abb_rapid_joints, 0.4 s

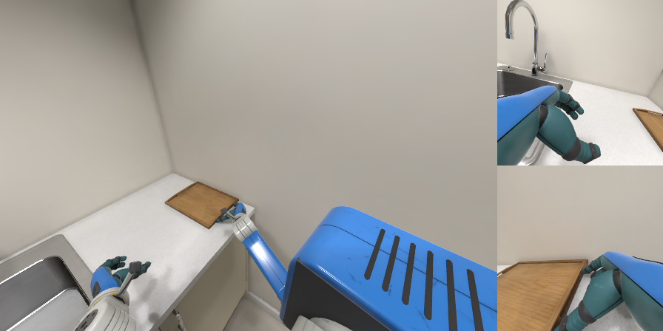R joints 0 13 12 106 -14 -50 97, 598 -422 923, 81 16 -56, 20 -98 1, 72, tips 15 -12 123, 15 107 123, 6 43 75. L joints 39 27 -58 119 -10 -83 131, 551 -50 1018, 50 -63 -59, -80 -60 -4, 59, tips 15 -10 125, 21 -84 126, 4 -84 125. Torso joints 676. Base. Head -46 29. Camera 115 -67 1493, 61 -63 -48, -72 -70 0
T_ROB_R: MoveAbsJ [0.2,13.3,11.7,106.3,-13.8,-50.2,96.5], vmax, fine, tool0;
T_ROB_R: g_MoveTo 72.4;
T_ROB_R: Set_thumb [14.9,-12.4,122.9];
T_ROB_R: Set_index [15.3,106.6,123.4];
T_ROB_R: Set_middle [5.8,43.3,74.7];
T_ROB_L: MoveAbsJ [38.7,27.2,-58.0,119.3,-9.6,-82.6,131.0], vmax, fine, tool0;
T_ROB_L: g_MoveTo 59.4;
T_ROB_L: Set_thumb [15.4,-9.7,124.6];
T_ROB_L: Set_index [21.0,-84.0,125.5];
T_ROB_L: Set_middle [4.2,-84.1,125.2];
Set_torso [675.5];
Set_base [0.0,0.0,0.0];
Set_head [-45.8,28.6];

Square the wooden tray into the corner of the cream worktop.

T_ROB_R: MoveAbsJ [13.2,12.2,10.9,91.6,-19.5,-48.5,99.1], vmax, fine, tool0;
T_ROB_R: g_MoveTo 69.4;
T_ROB_R: Set_thumb [17.1,-11.1,123.6];
T_ROB_R: Set_index [16.3,106.6,123.9];
T_ROB_R: Set_middle [6.1,43.5,75.3];
T_ROB_L: MoveAbsJ [35.8,33.1,-52.6,125.9,-8.2,-90.1,132.3], vmax, fine, tool0;
T_ROB_L: g_MoveTo 59.6;
T_ROB_L: Set_thumb [15.5,-9.4,124.6];
T_ROB_L: Set_index [21.0,-84.4,125.5];
T_ROB_L: Set_middle [4.2,-83.8,125.2];
